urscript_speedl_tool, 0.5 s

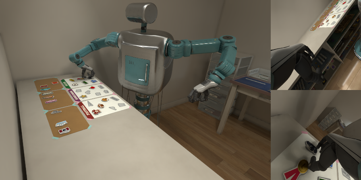R -377 526 1346, 0 100 0, 84 0 54, 20, tips 17 22 107, 17 71 108, 6 43 70. L 359 403 767, 0 100 0, 95 0 33, 28, tips 16 -17 107, 16 -76 107, 6 -44 75. Base. Camera 535, 3 41 91, 100 -7 0

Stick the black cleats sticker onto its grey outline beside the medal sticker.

speedl(in_tool([-0.002, -0.014, 0.013, 0.00, 0.00, 0.00]), a=5) # right
rq_move(201) # right
set_thumb([0.000, 0.000, 0.000]) # right
set_index([0.000, 0.000, 0.000]) # right
set_middle([0.000, 0.001, 0.003]) # right
speedl(in_tool([0.000, 0.000, 0.000, 0.00, 0.00, 0.00]), a=5) # left
rq_move(180) # left
set_thumb([0.000, 0.000, 0.000]) # left
set_index([0.000, 0.000, 0.000]) # left
set_middle([0.000, 0.000, 0.000]) # left
set_base([0.000, 0.000, 0.000])
